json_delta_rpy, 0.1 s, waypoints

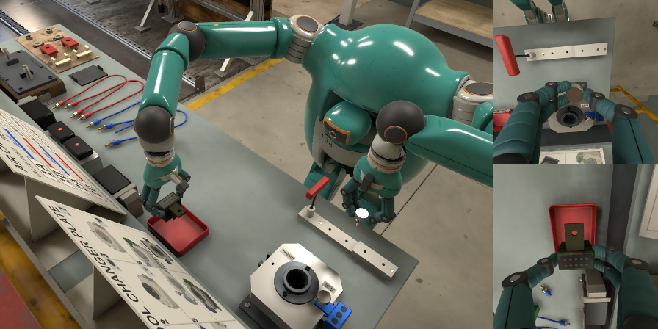R 572 -221 112, -1 0 -100, 100 -5 -1, 46, tips 0 -31 145, 12 31 146, -12 31 146. L 374 158 203, 0 1 -100, 18 98 1, 16, tips 0 18 145, 12 -15 147, -12 -15 146. Base. Camera 890 249 803, -55 -43 -72, -64 77 4

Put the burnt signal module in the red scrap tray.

{"right": {"position": {"x": 0.9, "y": 1.5, "z": -11.3}, "rotation": {"roll": 0.2, "pitch": -0.1, "yaw": 0.0}, "grip": 0.25, "thumb": {"thumb_x": 0.0, "thumb_y": 26.5, "thumb_z": -9.3}, "index": {"index_x": 0.0, "index_y": -22.0, "index_z": -6.0}, "middle": {"middle_x": 0.0, "middle_y": -22.0, "middle_z": -6.0}}, "left": {"position": {"x": 0.2, "y": -0.3, "z": 0.9}, "grip": 0.01, "thumb": {"thumb_x": 0.0, "thumb_y": -22.8, "thumb_z": -10.9}, "index": {"index_x": 0.0, "index_y": 18.0, "index_z": -7.4}, "middle": {"middle_x": 0.0, "middle_y": 16.6, "middle_z": -6.8}}, "base": {"forward": -0.8, "left": -0.2, "turn_left": 0.0}}
